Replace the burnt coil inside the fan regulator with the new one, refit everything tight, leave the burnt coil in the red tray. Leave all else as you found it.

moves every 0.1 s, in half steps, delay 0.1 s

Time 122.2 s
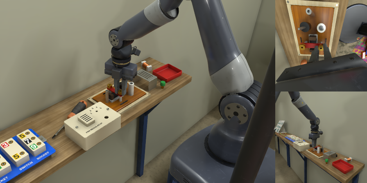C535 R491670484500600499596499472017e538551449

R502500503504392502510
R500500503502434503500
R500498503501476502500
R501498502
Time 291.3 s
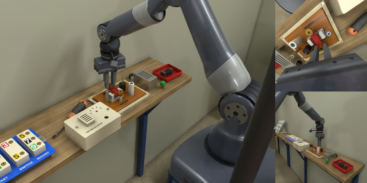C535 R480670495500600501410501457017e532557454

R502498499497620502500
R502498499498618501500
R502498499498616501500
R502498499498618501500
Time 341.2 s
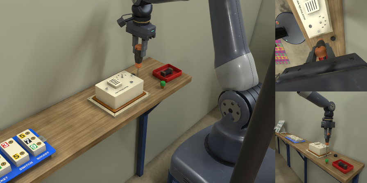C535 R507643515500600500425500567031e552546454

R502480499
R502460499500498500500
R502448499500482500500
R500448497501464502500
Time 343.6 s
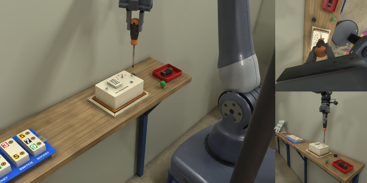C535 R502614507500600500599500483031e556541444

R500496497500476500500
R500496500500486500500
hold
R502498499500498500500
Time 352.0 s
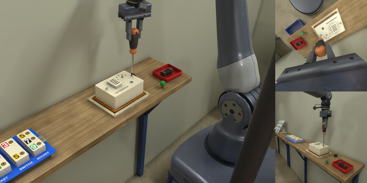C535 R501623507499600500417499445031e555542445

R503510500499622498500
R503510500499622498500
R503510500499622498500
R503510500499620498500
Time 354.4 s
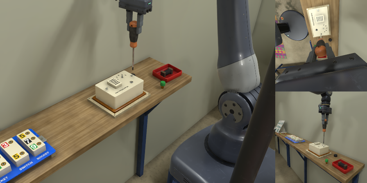C535 R502616508501600500417501555031e556542444

R503496500500386500500
R503498500502386499500
R502498499502386499500
R502496499500390500500
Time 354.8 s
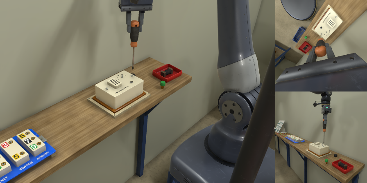C535 R502616508500600501407500464031e556541444

R502496499500390500500
R503496500501388502500
R502496499503390500500
R502496499503386500500
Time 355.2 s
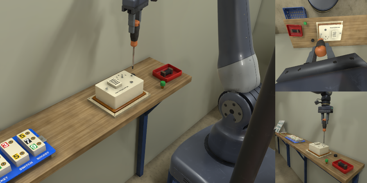C535 R501615508500600500453500412031e556541444

R502496499502388499500
R503496500500390500500
R503496500500388500500
R502496499503388500500
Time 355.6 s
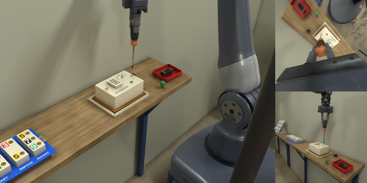C535 R502615508499600500543500410031e556541444

R502496499503388500500
R502496499502398499500
R503496500500408500500
R502498499500432500500
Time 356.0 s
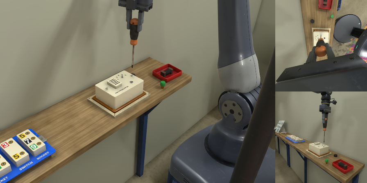C535 R501614507500600500595500468031e556541444

R503498498501456502500
R502498499500474500500
R503498500500486500500
R503498500500492500500
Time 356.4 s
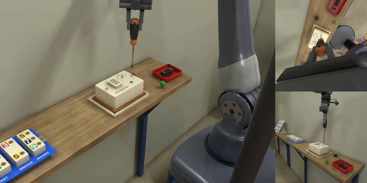C535 R502614507500600500600500498031e556541444

hold
R502498499
hold
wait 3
R502514499
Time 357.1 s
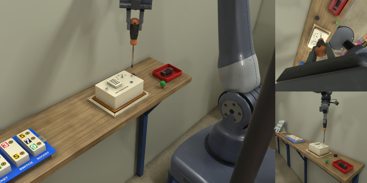C535 R502614507500600500600500501031e556541444

R502530499502500499500
R500532500
R502526499
R502518499
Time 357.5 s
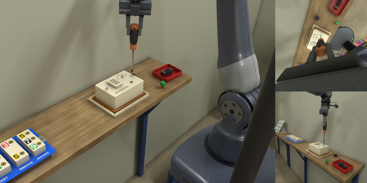C535 R501619507500600500600500501031e555542444

R502514499
R500514500
R502516499
hold
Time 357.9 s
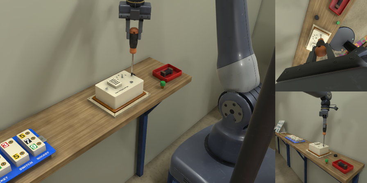C535 R501623507500600500600500501031e555542445

hold
R501512502
hold
R501512502500508500500
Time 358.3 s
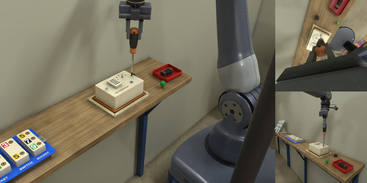C535 R501623507500600500600500501031e555542445

R501512502500548500500
R500512500498594501500
R500510500498616501500
R500510500497620500500
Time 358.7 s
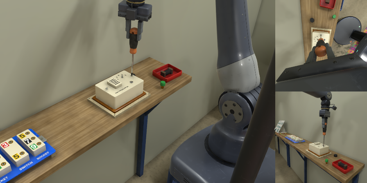C535 R501623507500600500590500456031e555542445

R500510500497620500500
R501510502498620501500
R503510500500622500500
R501510502500620500500
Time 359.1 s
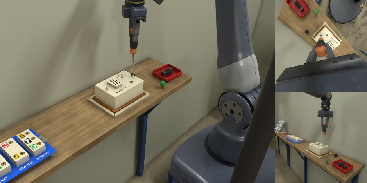C535 R501623507500600500523500403031e555542445

R501510502497620500500
R501510502497620500500
R503510500500620500500
R502510499500620500500
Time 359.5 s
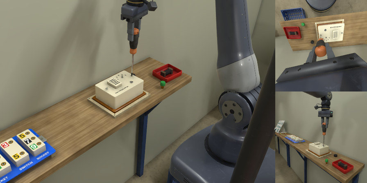C535 R501623507499600500439499421031e555542446

R501510502497620500500
R501510502497620500500
R503510500498620501500
R503510500500618500500
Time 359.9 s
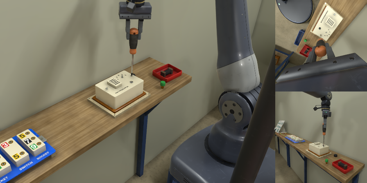C535 R501623508499600500401499487031e555542445

R503510500497620500500
R503510500497620500500
R503510500499622498500
R502510499499622498500
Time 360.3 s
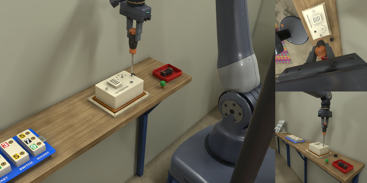C535 R501623508499600500435499576031e555542445

R502510499500618500500
R503510498498612501500
R503510500498572501500
hold
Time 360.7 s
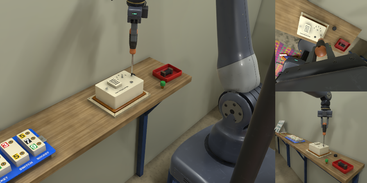C535 R502623507500600501511499599031e555542445

hold
hold
R502498499
R502490499500492500500
R502488499500452500500
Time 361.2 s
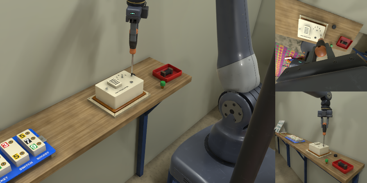C535 R502623507500600500515500599031e555542445

R500492500502408499500
R501498502502388499500
R502498499500380500500
R502498499500382500500
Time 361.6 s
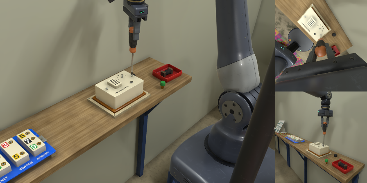C535 R501622508500600500450500586031e555542445

R500498500501382502500
R500500500501380502500
R503500500503382500500
R502498499502382499500
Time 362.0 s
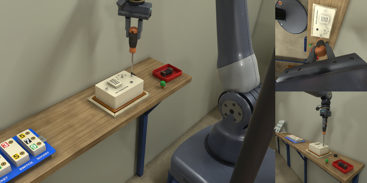C535 R501622508499600500401499516031e555542445

R502498499502382499500
R502498499500380500500
R503498498500380500500
R502498499503382500500
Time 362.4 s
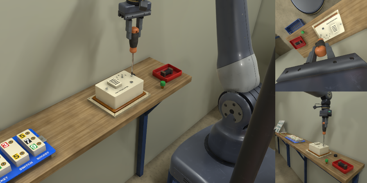C535 R501622507500600500419500442031e555542445

R502500499503378500500
R502500499502380499500
R502498499500382500500
R502498499500380500500
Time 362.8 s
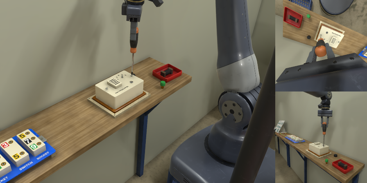C535 R501622507500600500493500400031e555542445

R504498499503380500500
R504500499503382500500
R503498500500380500500
R503498500500380500500
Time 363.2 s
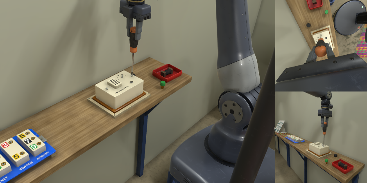C535 R501622507500600500580500440031e555542445

R502500499503388500500
R502508499503430500500
R502512499500474500500
R503510500
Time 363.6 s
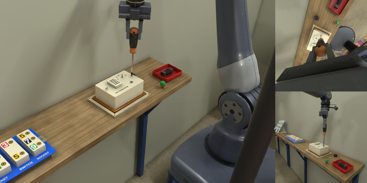C535 R501623507500600500600500500031e555542445

hold
hold
R502508499500550500500
R502508499498600501500
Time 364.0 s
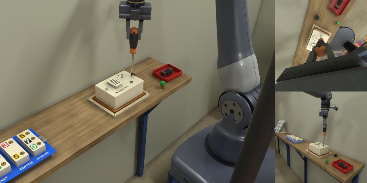C535 R501623507500600500600500497031e555542445

R500506500498618501500
R500506500497620500500
R500506500497622500500
R500506500498622501500
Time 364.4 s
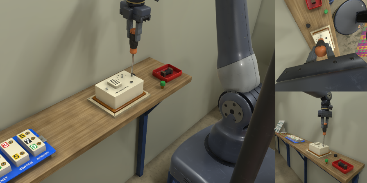C535 R501623507500600500571500430031e555542445

R500506500498620501500
R500506500498622501500
R501506502498622501500
R501506502498620501500
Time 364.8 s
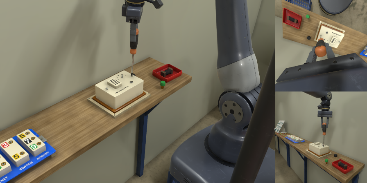C535 R501623507500600500490500401031e555542445

R501506502500622500500
R501506502500622500500
R503506500500620500500
R503506500498622501500
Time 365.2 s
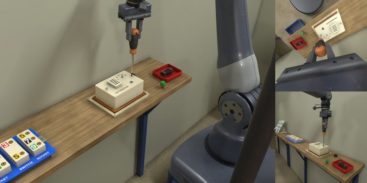C535 R501623507499600500411500454031e555542445

R503506500498622501500
R501506502497622500500
R503506500499622498500
R503506500499622498500
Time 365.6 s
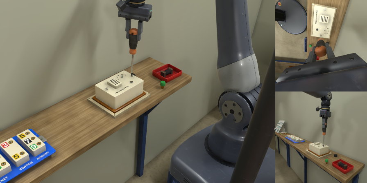C535 R501623508499600500408500540031e555542445

R504506499500622500500
R503506500500622500500
R502506499499622498500
R502506499499612498500
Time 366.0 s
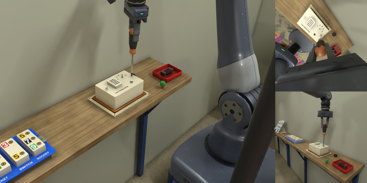C535 R501623507500600500474499597031e555542445

R503506500500570500500
R503506500500528500500
hold
hold
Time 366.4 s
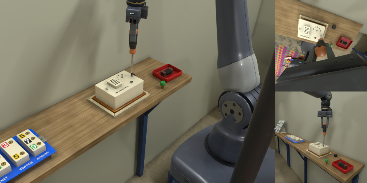C535 R501623507500600500515500599031e555542445

R502498499
R503490500500494500500
R503488500500452500500
R502492499500406500500
R502498499500386500500
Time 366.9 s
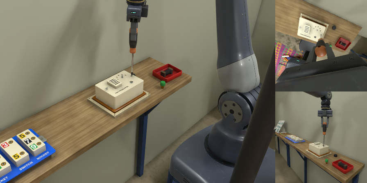C535 R501622508500600500500500600031e555542445

R502498499503382500500
R500498500503384500500
R502498499500382500500
R503500500500382500500
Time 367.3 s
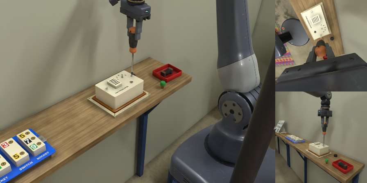C535 R501622507500600501432499573031e555542445

R503498500500382500500
R502498499502380499500
R499498498503380500500
R500498497501380502500
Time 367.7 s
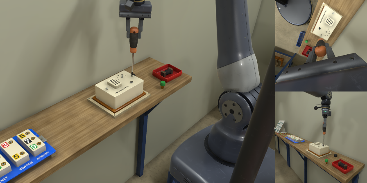C535 R501622508500600500400500494031e555542445

R502498499500382500500
R503500500502382499500
R503500500503380500500
R503498498501380502500
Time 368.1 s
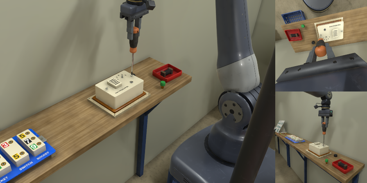C535 R501622507500600500451500413031e555542445

R503498498500380500500
R502498499502380499500
R502498499503380500500
R502498499503380500500
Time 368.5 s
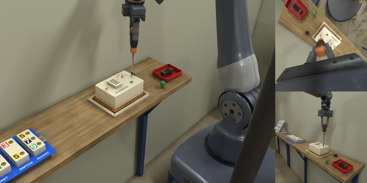C535 R501622507500600499526499403031e555542445

R503498500503380500500
R503500500500382500500
R503500500500390500500
R503506500500432500500
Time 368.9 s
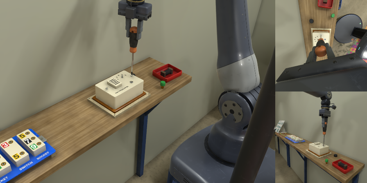C535 R501622507500600500595500470031e555542445

R502514499501474502500
hold
R502506499500500500500
hold
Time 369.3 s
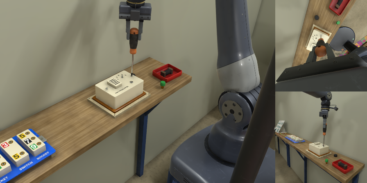C535 R501623507500600500600500500031e555542445

hold
R502506499500550500500
R502506499498598501500
R500506500498618501500
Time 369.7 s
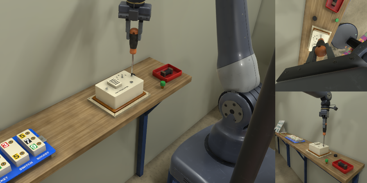C535 R501623507500600500597500477031e555542445

R500506500497622500500
R500506500497622500500
R500506500498622501500
R500506500500620500500
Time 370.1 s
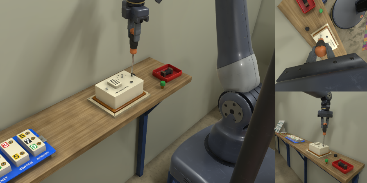C535 R501623507500600500544500410031e555542446

R500506500500620500500
R501506502498622501500
R501506502498622501500
R501506502498622501500
